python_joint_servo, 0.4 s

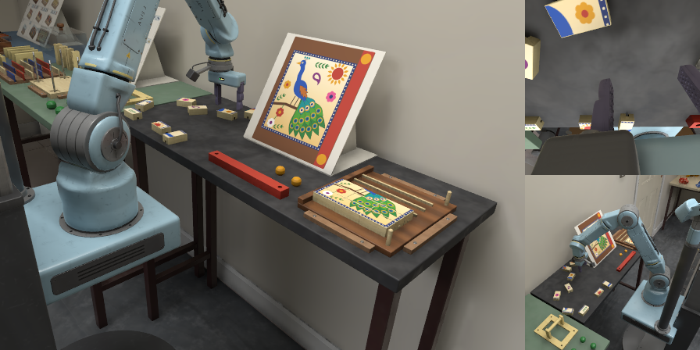R joints -19 27 3 108 -16 54 -4, 503 167 71, 0 -1 -100, 22 -98 1, 64. Torso joints 425. Base. Camera -249 -792 443, 63 64 -45, 73 -68 4
arm.servo_j([-0.328, 0.464, 0.046, 1.881, -0.287, 0.937, -0.073])
arm.gripper.move(0.064)
torso.move(0.425)
base.move(0.000, 0.000, 0.000)

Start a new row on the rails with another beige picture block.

arm.servo_j([-0.399, 0.613, 0.054, 1.662, -0.313, 1.016, -0.032])
